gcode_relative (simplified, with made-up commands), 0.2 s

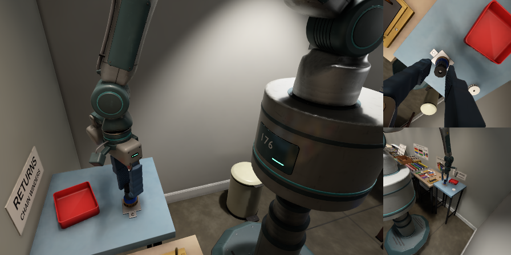R 551 -103 68, 0 0 -100, 44 -90 0, 35. Base. Camera 580 373 496, -36 -80 -49, -92 40 3

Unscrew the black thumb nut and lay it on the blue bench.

G91 G1 X-3.7 Y0.5 Z-0.1 A-0.4 B0.2 C-16.8 S34.9
